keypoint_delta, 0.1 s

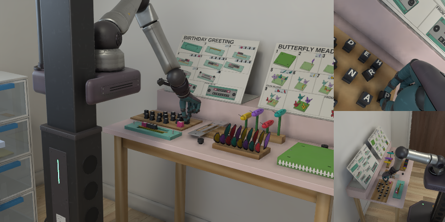R 100 557 1873, 1 100 1, 59 -1 81, 2, tips 15 34 124, 16 58 125, 7 44 69, -9 40 61, -21 40 55. Base. Camera 589, 0 27 96, 100 -2 0

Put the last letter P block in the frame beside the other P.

R500486500503501503498501496t501511497i502489496m500500498r499500498l500500499 B500500500
